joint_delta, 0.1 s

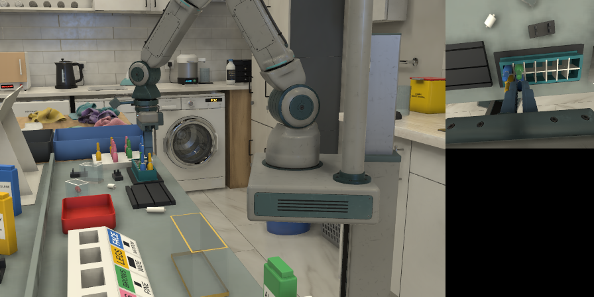R joints -18 23 -25 123 15 37 -41, 468 -23 85, 0 0 -100, 40 -92 0, 7. Torso joints 537. Base. Camera 110 1258 381, 11 -97 -21, -99 -11 -1

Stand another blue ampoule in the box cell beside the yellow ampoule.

R500501501501501498500515 B500500500
